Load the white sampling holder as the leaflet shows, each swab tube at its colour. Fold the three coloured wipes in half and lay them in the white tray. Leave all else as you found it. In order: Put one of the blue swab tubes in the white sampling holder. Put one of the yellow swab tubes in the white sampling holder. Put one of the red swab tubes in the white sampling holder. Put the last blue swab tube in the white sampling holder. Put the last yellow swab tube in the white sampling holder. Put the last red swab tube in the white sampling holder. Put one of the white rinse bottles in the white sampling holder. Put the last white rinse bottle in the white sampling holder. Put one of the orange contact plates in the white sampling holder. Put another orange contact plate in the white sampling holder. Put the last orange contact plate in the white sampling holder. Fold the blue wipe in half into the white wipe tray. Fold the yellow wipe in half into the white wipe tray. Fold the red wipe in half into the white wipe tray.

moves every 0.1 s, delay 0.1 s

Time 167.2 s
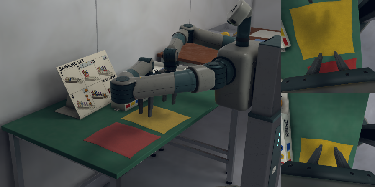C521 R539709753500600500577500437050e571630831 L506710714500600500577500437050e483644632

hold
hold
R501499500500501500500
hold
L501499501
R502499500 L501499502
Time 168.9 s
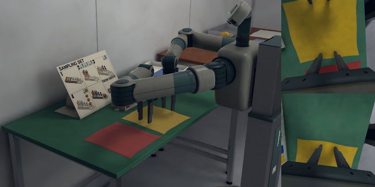C521 R538719754500600500577500437050e570637831 L506719714500600500577500437050e483648633

R501509500 L501508500
R501507500 L501506500
L501504500
hold
hold
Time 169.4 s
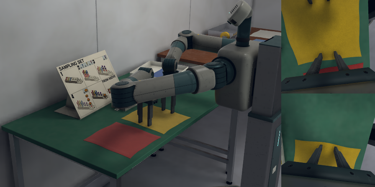C521 R538723754500600500577500437050e570639831 L506723714500600500577500437050e483649632

R501503500500500500492 L501502500500500500492
hold
hold
hold
R501503500500500500492 L501502500500500500492
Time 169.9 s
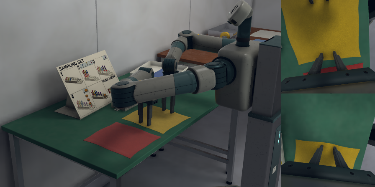C521 R538723754500600500577500437042e570639831 L506723714500600500577500437042e483649632

hold
R501503501500500500492 L501502500500500500492
hold
R500503501500500501493 L501502500500500500493
hold
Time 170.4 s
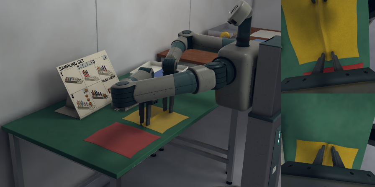C521 R538723754500600500578500437028e570639830 L506723714500600500577500437028e483649633

R501503501500500500490 L501502500500500500492
hold
R501503501500500500496 L501502500500500500494
hold
R501503500500500500495 L502502500500500500495
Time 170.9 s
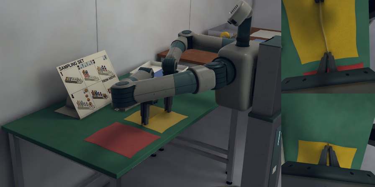C521 R538723754500600500578500437008e570639830 L506723714500600500578500437007e483649633

hold
hold
hold
R501498501 L502498500
R501493501 L502492500
R501485501 L502484500
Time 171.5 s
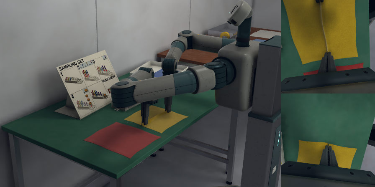C521 R538723754500600500578500437003e570639830 L506723714500600500578501437002e483649633

R502477500 L501477500
R502473500 L502473500
R502472500 L501472500
R501472500 L501472500
R501472500 L501472500
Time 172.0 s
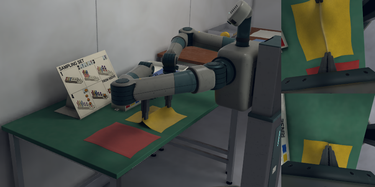C521 R538714754500600500578500437003e571634831 L506714714500600501577501437002e483646632

R501472500 L501472500
R501472500 L501472500
R501472500e503480500 L501472500e500485503
R501472500 L501472501
R501472501 L501472501
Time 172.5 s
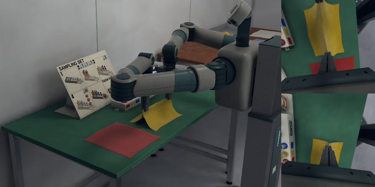C521 R538703754500600500578500437003e572626831 L506703714500600501578501437002e482641632

R501472501 L500472501
R499471502 L499470502
R498470503 L498469503
R497468504 L498468503499501500500
R497468504 L497468504
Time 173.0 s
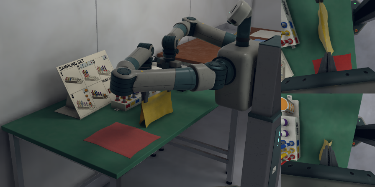C521 R537691754500600500578500437003e573618831 L505691714500600501578501437002e482635634

R497467504 L496467504
R496468505 L496468504500500500500
R496471504 L496470504
R497474504 L497474504e500486505
R498480503 L498480503
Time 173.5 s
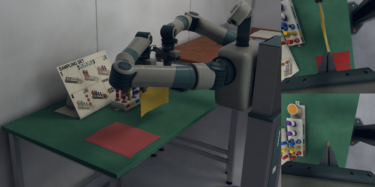C521 R535677756500600500578500437003e576611831 L503677716500600500577500436002e482629636

R499485502 L498485502
R500491501 L500491501
hold
hold
hold
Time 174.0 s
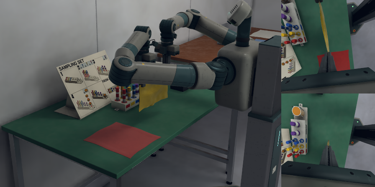C521 R534672757500600500578500437003e577608830 L502672717500600500577500436002e482625637

hold
hold
R502500501
R503500502
hold
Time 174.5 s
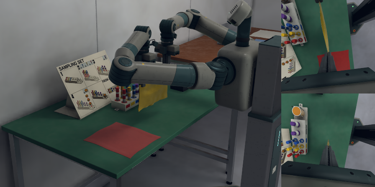C521 R534672757500600500578500437003e577608830 L502672717500600500577500436002e482625638

hold
hold
hold
hold
B501496500
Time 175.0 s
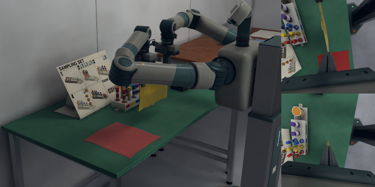C521 R535672757500600500578500437003e577608831 L502672717500600500577500436002e482625637

B503488500
B505476500
B507464500
B510454500
R503499503 B512446501
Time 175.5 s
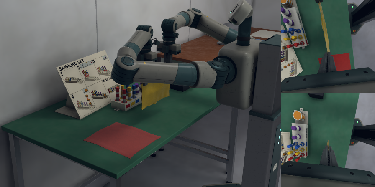C521 R538672765500600500578500437003e581608839 L506672725501600501577500436002e486625646

B513440501
B514436501
B514435500
B514437500
B513440500
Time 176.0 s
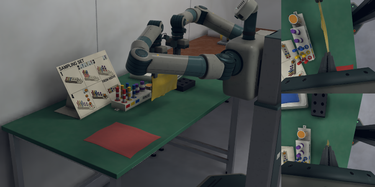C521 R553672795500600500578500437003e595608868 L520672754500600500577500437002e500625675

B512446500
B510454500
B508463500
B505474500
B503487500
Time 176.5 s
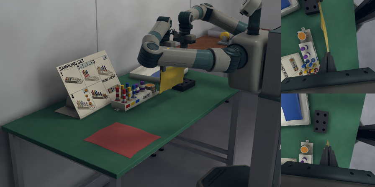C521 R565672820500600500578500437003e606608893 L532672779500600500577500437002e512625699

hold
hold
hold
hold
hold
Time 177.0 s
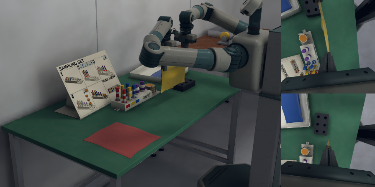C521 R565672822500600500578500437003e608608896 L533672781500600500577500437002e513625702

R502499501
hold
hold
hold
hold
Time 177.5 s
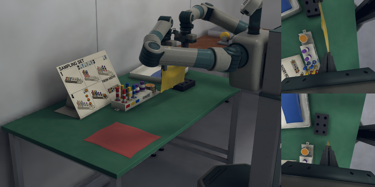C521 R566672822500600500578500437003e608608896 L533672782500600500577500437002e513625702

hold
hold
R503499505 L503499504
R504499511500499500500 L505499509500499500500
R506498519 L508498517
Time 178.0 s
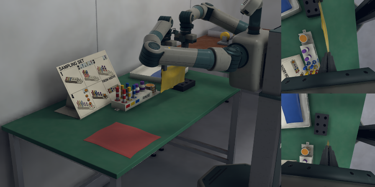C521 R566672822500600500578500437003e608608896 L533672782500600500577500437002e513625703

R508498526500498500500 L510498523500498500500
R510498532500498500500 L513497530500498500500
R511498538500497500500 L515497535500497500500
R512497544501497500500 L518497541500497500500
R513496549501496500500 L519496545500496500500
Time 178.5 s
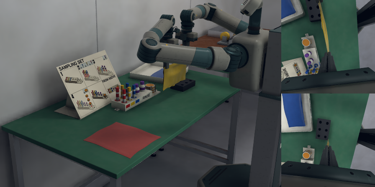C521 R569672833500600500579500439003e615610904 L537671792501600500579500439002e510623714

R515496553501496500500 L520496549500496501500e495488555
R516497555500496499500 L521496550501496501500e498488556
R516497556500496499500 L522496551501496500500e501488556
R515497555501496500500 L521497551501496500500
R512497556 L519497551501496500500
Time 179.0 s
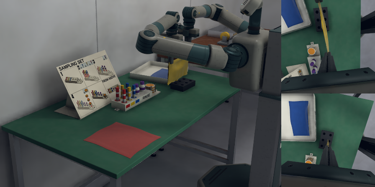C521 R574670855500600499583499444003e630613918 L545670812500600500582500443002e509618737

R509497556502497501500 L515497552501497501500
R505498557502497501500e535509521 L510497553501497502500
R500499557502497502500e532509518 L505498554502497502500
R495499556502497503500e527508514 L499499554502497503500
R490500556503497503500e523509512 L494500553503497504500
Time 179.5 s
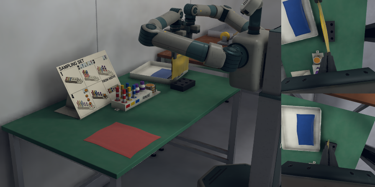C521 R577670879499600501585502448003e645617928 L551669834499600500585501447002e512615760

R487500555503498504500e518509509 L490500553503498505500
R484500555503498505500e513509507 L487500553504498505500
R483500554503498505500e512508506 L486500553503498505500
R483499554504498505500 L485500553503498505500
R483500554504498505500 L485501553504498505500
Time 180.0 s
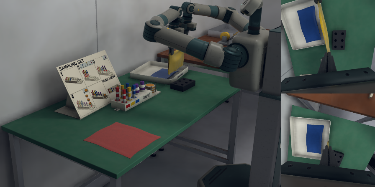C521 R572670903493600503587507451003e654620931 L548669857494600503587507450002e518614778

R482500553504498505500 L484501552504498505500
R479502550503498505500 L481502548504499505500
R476503545503499505500 L478504544503499505500e518503531
R474505539503499505500 L475505538503499505500
R472506532503499504500 L473506532503499505500
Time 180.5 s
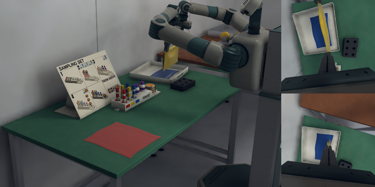C521 R564671925487599507587515454003e655623932 L541670879488599507587514453002e526615793

R470507526503500504500 L470507526503499505500
R468508522503500504500 L468509522503500504500
R467509519503500504500 L466510520503500504500
R466510517503500504500 L466510518503500504500
R465511516503500504500 L465511517502500504500
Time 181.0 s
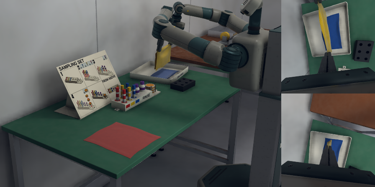C521 R552675938482598509587520455003e648626930 L529674892482598509586520454002e531618801

R465511515502500504500 L465511516502500504500e508511513
R465510515502500504500 L465511516502500504500e510509514
R465510516502500504500 L465511515503500504500
R466510515503500504500 L466511516503500504500
R467510514503500504500 L467510515
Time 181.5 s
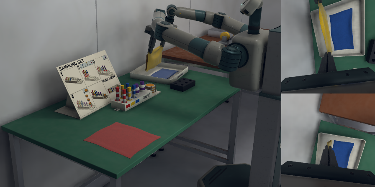C521 R538680946478597512586525455003e636628925 L514679900478597512585525455002e534621806

R470509512 L471509513502500503500
R475507510502500503500 L476507511502500503500
R481504507 L482506508502500503500
R487502505 L486503504
R493501502501500502500 L492501502501500502500
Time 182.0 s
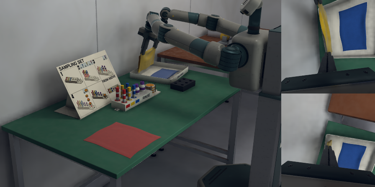C521 R525684952474596514585530456003e624631918 L502684906474596514584530455002e540626814

R497500500
hold
hold
hold
hold
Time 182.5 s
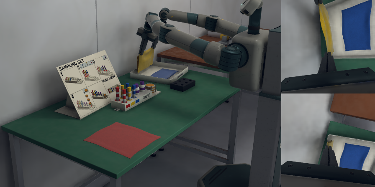C521 R524684953472595515584531456003e623631918 L500684907473595515584531455002e541627814

hold
R500498497 L501499497
R499498496 L501499495
R499498496500500500500
hold
